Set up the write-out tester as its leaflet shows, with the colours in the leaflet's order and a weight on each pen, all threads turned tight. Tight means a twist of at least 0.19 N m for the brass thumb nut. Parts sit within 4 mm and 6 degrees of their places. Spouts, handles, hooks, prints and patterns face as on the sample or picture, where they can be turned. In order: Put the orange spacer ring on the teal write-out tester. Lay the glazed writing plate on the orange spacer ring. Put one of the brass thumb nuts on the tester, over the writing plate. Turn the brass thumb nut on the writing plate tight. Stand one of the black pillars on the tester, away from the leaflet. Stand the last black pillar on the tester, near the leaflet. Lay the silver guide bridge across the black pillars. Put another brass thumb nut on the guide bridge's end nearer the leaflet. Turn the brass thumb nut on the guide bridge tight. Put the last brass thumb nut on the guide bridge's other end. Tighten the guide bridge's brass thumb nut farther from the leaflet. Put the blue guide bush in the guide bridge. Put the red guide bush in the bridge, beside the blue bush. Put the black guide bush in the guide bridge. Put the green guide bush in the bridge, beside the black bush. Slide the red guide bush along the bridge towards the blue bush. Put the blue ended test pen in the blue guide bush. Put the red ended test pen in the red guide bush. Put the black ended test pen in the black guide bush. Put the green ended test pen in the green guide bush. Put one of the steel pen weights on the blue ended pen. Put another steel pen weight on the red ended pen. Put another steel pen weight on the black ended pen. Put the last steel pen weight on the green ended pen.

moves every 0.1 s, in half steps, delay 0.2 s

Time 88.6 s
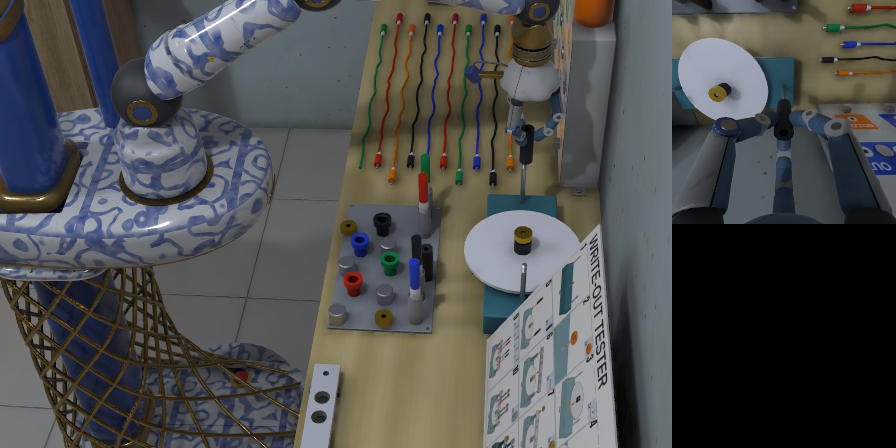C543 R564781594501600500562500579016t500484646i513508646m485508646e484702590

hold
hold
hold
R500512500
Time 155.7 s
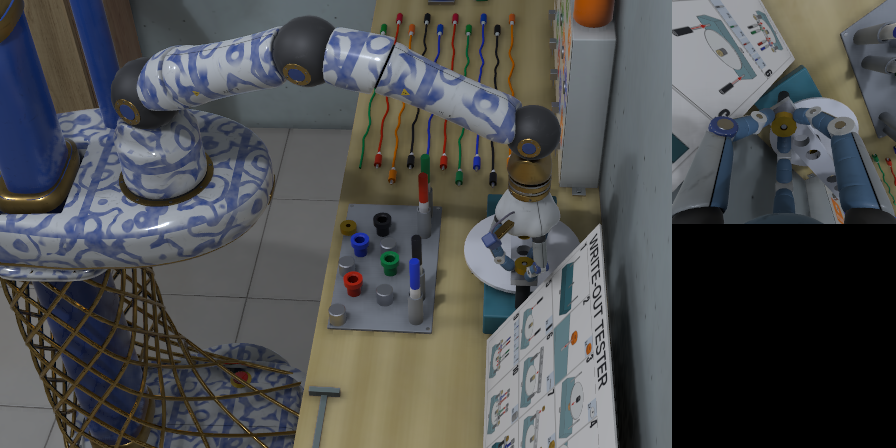C543 R555795533501600500480501598026t500479647i518510647m481511646e481711557

R500500500500614500500i486493493
R500500500500614500500m513492494
R500498500500606500500t500508497i490495496m510493496
R500496500500564500500t500503499i496498499m503498499
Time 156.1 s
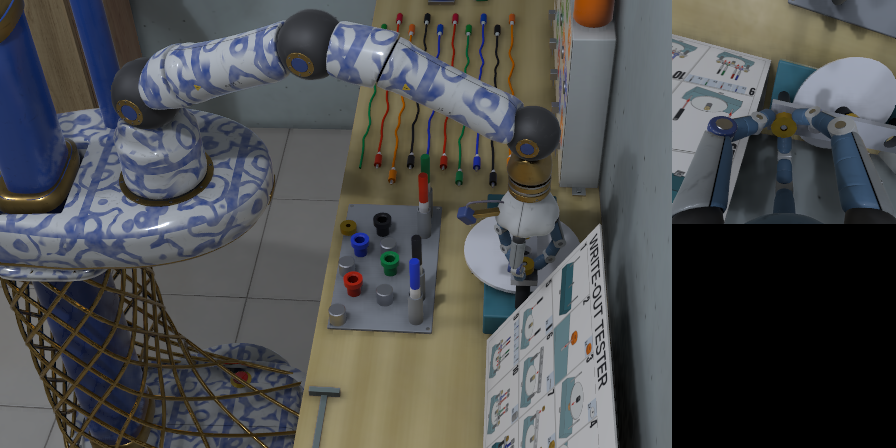C543 R555795533501600500558500581025t500480646i517509646m482511646e482710561

Rt500499500i501500500m499500500
R500496500500500500500t500499500i501501500
R500498500500496500500t500498499i501501499m498500499
Rt500498499i501501499m498501499
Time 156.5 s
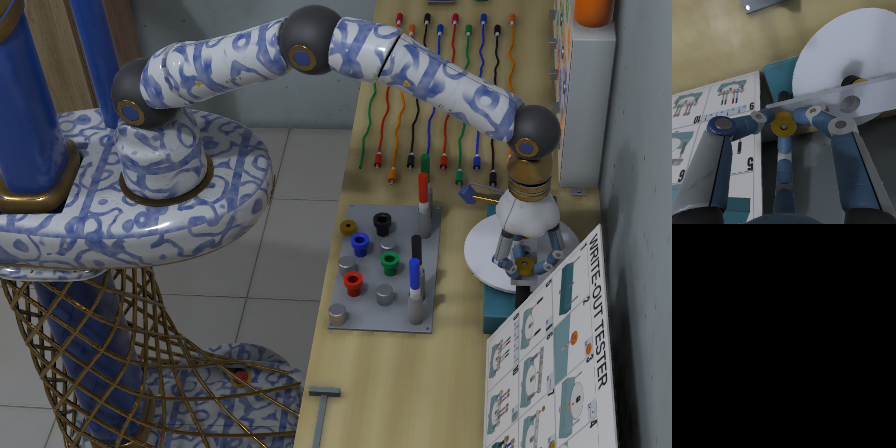C543 R556795533501600500579500562028t500478647i519510647m481512647e483710562

Rt500497500i502502500m497502500
Ri502501500m498501500
Ri502502500
R500498500500492500500t500499500
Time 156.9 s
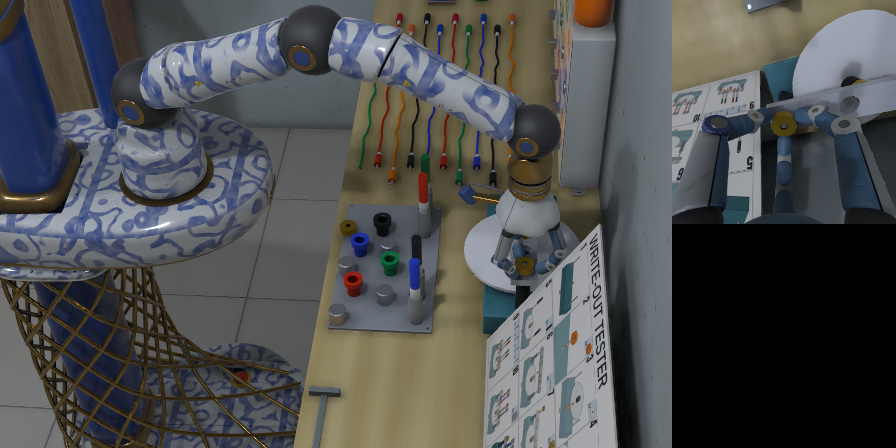C543 R556795533501600500578500563033t500475646i521511646m478513646e483710562

R500498498500454500500t500499500i501501500
R500500498500412500500t500499500i501501500
R498500500500392500500
R500500500500388500500
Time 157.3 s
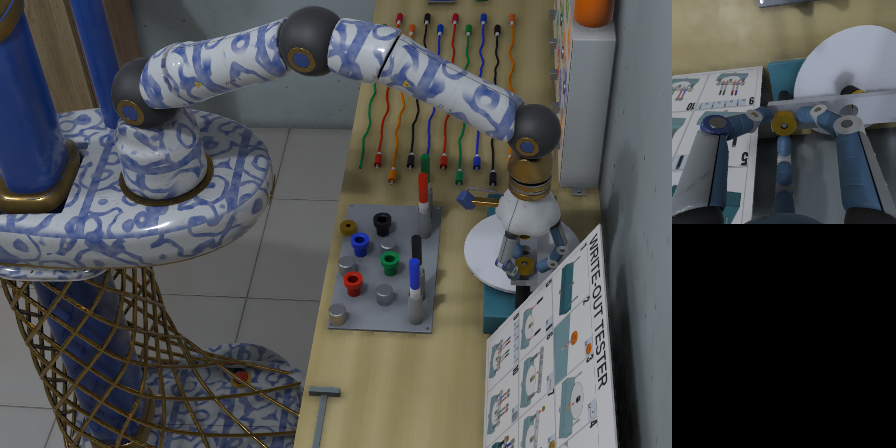C543 R556795533501600500553500585036t500474646i522513646m478513646e482710560

R500498502500388500500
R500500500500396500500t500502500i498499500m501499500
R500502500500436500500t500505500i496498500m503498500
hold
